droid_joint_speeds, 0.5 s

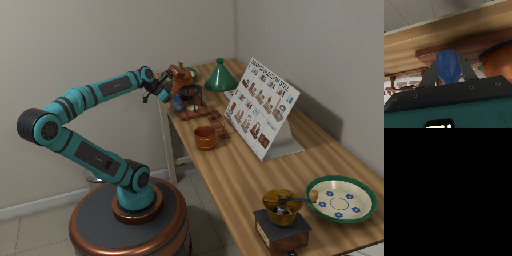R joints -47 -43 140 -30 54 51, 324 152 57, 63 9 -77, -14 99 0, 48. Camera 236 -1487 872, 8 86 -50, 99 -14 -9

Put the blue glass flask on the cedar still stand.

[0.18, 0.11, -0.02, 0.09, -0.17, -0.16, 0.67]
